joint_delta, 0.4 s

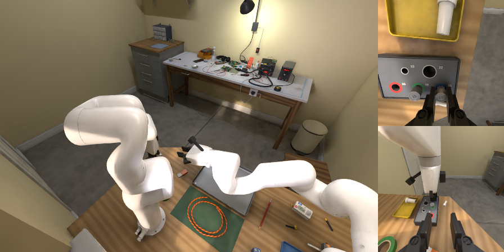R joints 11 70 71 106 11 -19 -78, 357 339 168, 0 94 -34, 100 0 0, 34. L joints -48 -7 10 157 3 30 139, 320 538 63, 1 0 -100, 0 100 0, 19. Camera -88 43 816, 64 38 -66, 51 -86 0

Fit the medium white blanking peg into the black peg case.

L500504500501499496501513
